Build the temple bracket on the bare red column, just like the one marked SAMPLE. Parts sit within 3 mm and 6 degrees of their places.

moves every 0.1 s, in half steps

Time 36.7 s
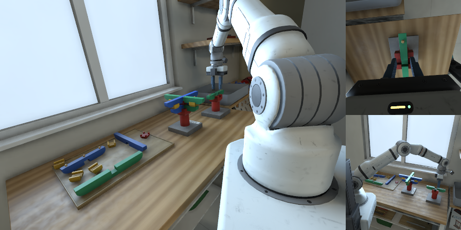C520 R561553491500600501574501433034e557464403

R440438457
R423452445
R414464441500498500500
R413474439
R411482438498498499500
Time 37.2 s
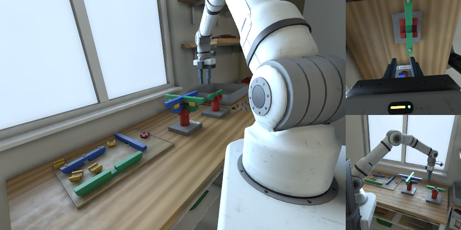C520 R539541475500600501575501434034e547448390

R411488438498498499500
R410492437499498502500
R410494437499498502500
R410496437
R410500437500498500500
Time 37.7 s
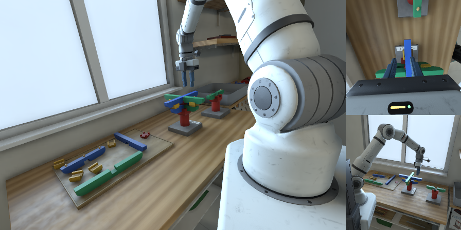C520 R515539459500600501576500435034e537439378

R411504438499496502500
R411504438
R411506438
R410506437498498499500
R410508437
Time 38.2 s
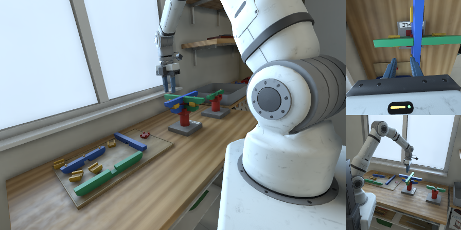C520 R491541442501600500577500437034e528435370

R411510438499498502500
R411510438499498502500
R411512438500496500500
R410516437
R411516438499498502500
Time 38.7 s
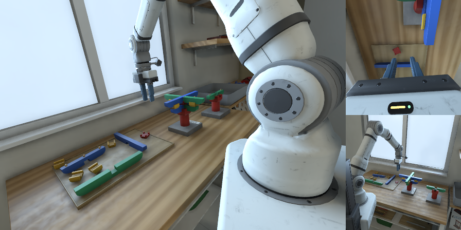C520 R467544425501600501579500438034e518435363

R413516439
R411518438499498502500
R410520437
R411522440500498500500
R413524439
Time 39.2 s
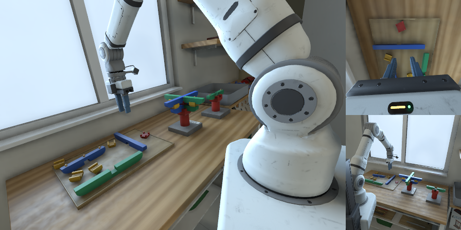C520 R446549410500600501580500439034e505439358

R413526439499498502500
R415528439499496502500
R414530441
R414532441
R414536441499498502500
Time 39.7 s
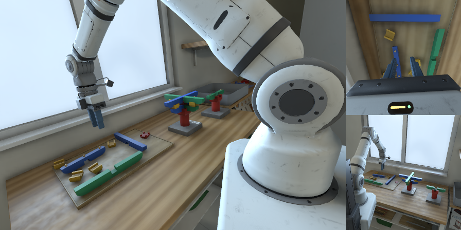C520 R421558392500600501581500441034e491447354

R418542443
R423548445499498502500
R430552450
R445552461
R465552476
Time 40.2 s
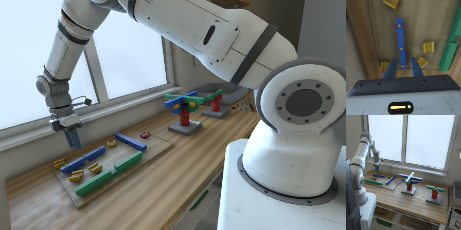C520 R403571379500600500581500442034e476460350

R481542488
R492530494500498500500
R499516497
R500506500
hold
hold
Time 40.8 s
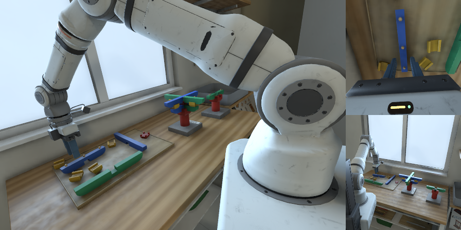C520 R401577378500600500582500443034e473465350

R502506501
R503514503500502500500
R505524504
R504530506500502500500
R503530503
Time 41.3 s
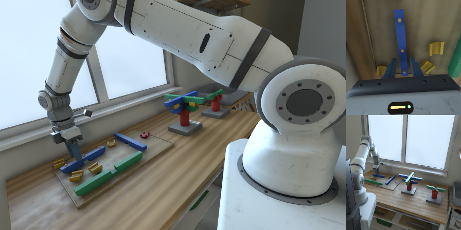C520 R402582379500600500581500442034e472467351

R501524503
R500518500
R500510500
R500504500
hold
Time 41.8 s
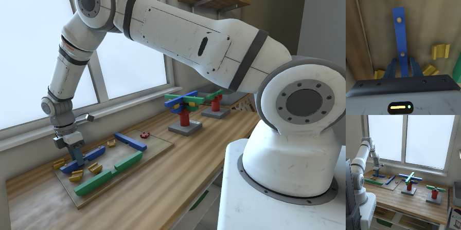C520 R402586379500600500581500442034e470470351

R500500500500500500466
hold
hold
R503498499
hold
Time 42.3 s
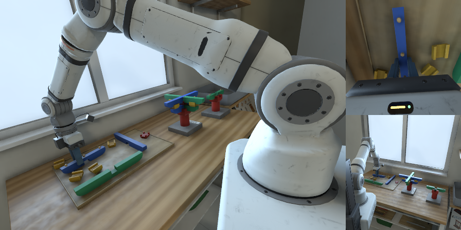C520 R402586379500600500581500442019e470470351

R500498500
hold
hold
hold
R500486500
R502470501
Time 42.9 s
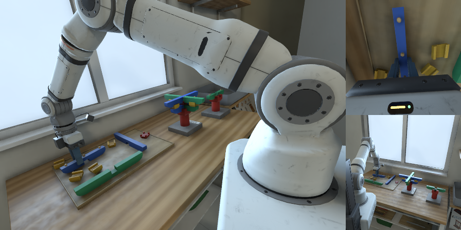C520 R402585379500600500581500442019e471469351

R507444503
R516426509500498500500
R531412520500492500500
R548412530500488500500
R564422539500484500500
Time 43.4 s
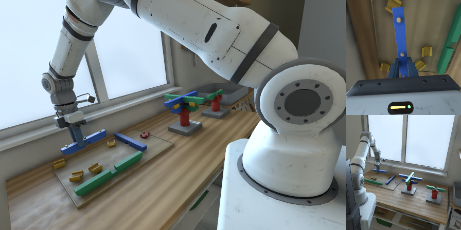C520 R408566383500600500584501446019e480456351

R574432545500478500500
R578440551501476498500
R582448553501476498500
R584454554501476498500
R587458555501476498500
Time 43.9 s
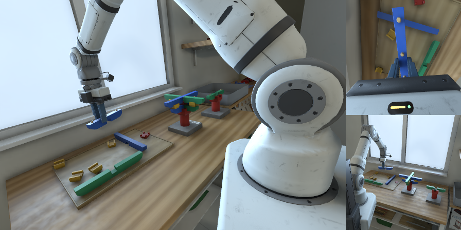C520 R429551396499600500594501465019e496442354

R589462556501476498500
R589468556500476500500
R589470556500476500500
R591472557501476498500
R590476559501476498500
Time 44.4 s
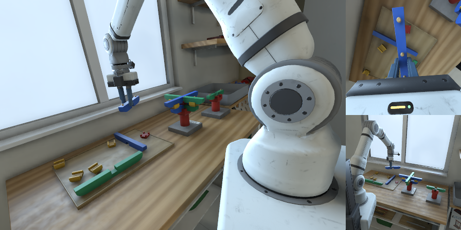C520 R453542412499600500599501487019e511435357

R590478559501476498500
R590480559501476498500
R591480557501476498500
R593484558501476498500
R592486559501476498500
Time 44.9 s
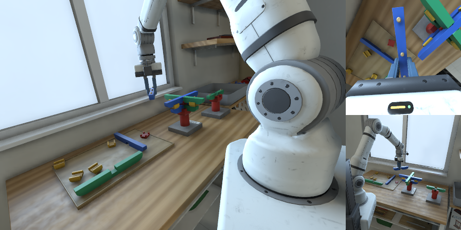C520 R477537427500600500600500509019e523432360

R592488559500476500500
R592488559500476500500
R592492559501476498500
R592494559503476499500
R592494559503476499500
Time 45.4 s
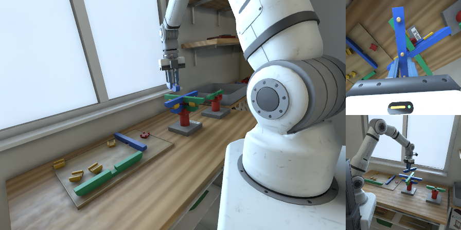C520 R502534443499600500595501531019e533432366

R595496558501476498500
R592500559501474498500
R592502559501476498500
R592504559501476498500
R592506559500476500500
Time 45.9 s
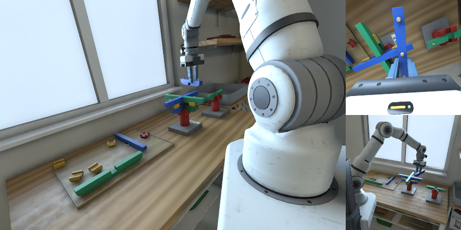C520 R524534458500600500587500550019e542437376

R592510559500476500500
R592514559503476499500
R591520557503476499500
R589524556501478498500
R582532553501484498500
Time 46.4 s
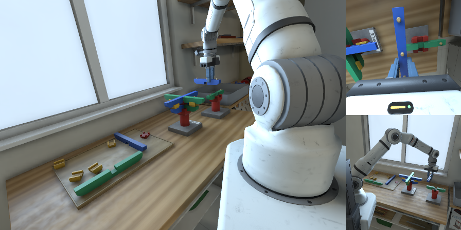C520 R551539475499600500572500570019e552446388

R572540546500488500500
R551544533
R533544521
R515534511503498499500
R505522504
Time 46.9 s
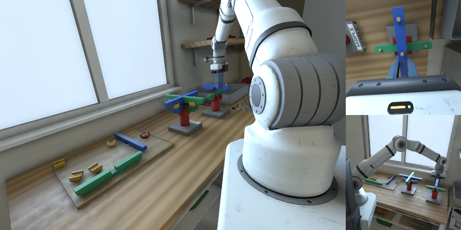C520 R563550483499600500567500574019e558456397

R500512500
hold
hold
hold
R500500500
R500504500
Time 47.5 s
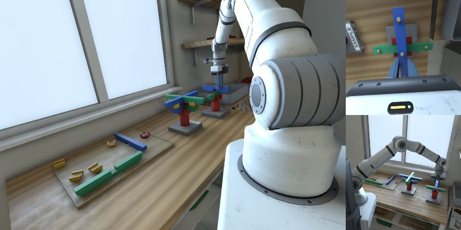C520 R563552483500600501567500574019e557456397

R498506499
R498508499
R498510499
R500510500
R500510500
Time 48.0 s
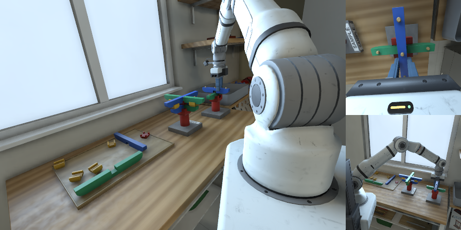C520 R563554483500600501567500574019e557457398

R500510500
R500510500
R500510500
R500510500
R500510500
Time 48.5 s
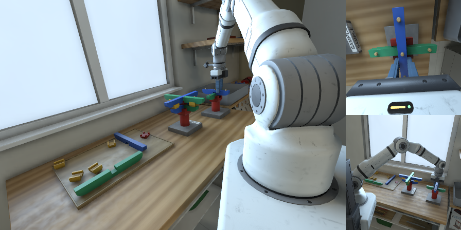C520 R563557483500600501567500574019e557458398

R500510500
R500510500
R500510500
R500510500
R500508500
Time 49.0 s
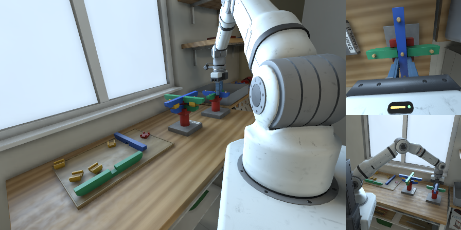C520 R563560483500600501567500574019e558459399

R500508500
R500506500
hold
R500502500
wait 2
R500502500500502500511
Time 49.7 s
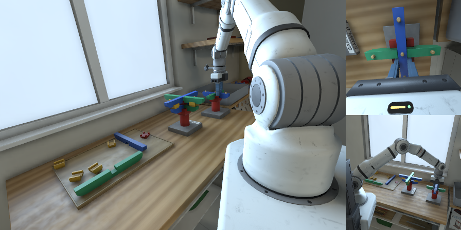C520 R563561483499600501567500574019e558460400

hold
hold
hold
hold
hold
R500494500
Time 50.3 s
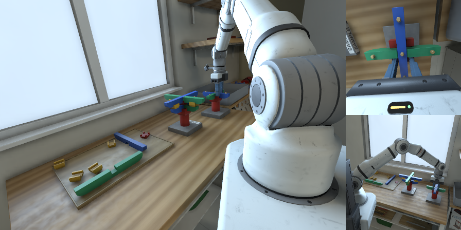C520 R563561483499600501568500574030e558460400

R500482500
R493462497500498500518
R481440489
R459432478500498500500
R436440466500496500500
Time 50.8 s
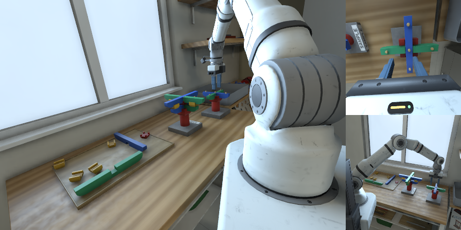C520 R557548480499600501566500575048e555454395

R419452456500492500500
R410464452500490500500
R406472451500490500500
R406480451498492499500
R404484450497492501500
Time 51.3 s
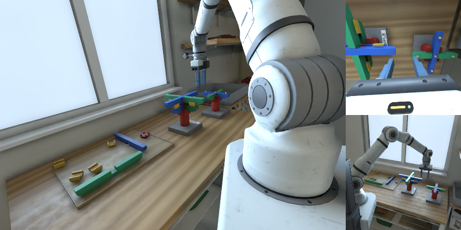C520 R533540467500600501560499580048e545442384

R404490450499490502500
R405494448500490500500
R405498448500490500500
R404502450499490502500
R404506450499490502500
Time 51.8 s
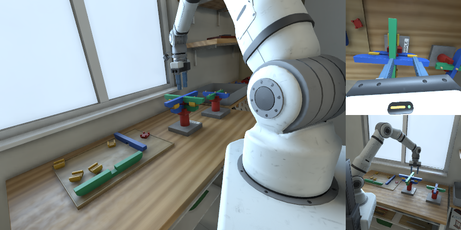C520 R507540453500600501552500585048e534437375

R404510450500490500500
R404514450500490500500
R406522451497490501500
R408528451497490501500
R410534452500490500500
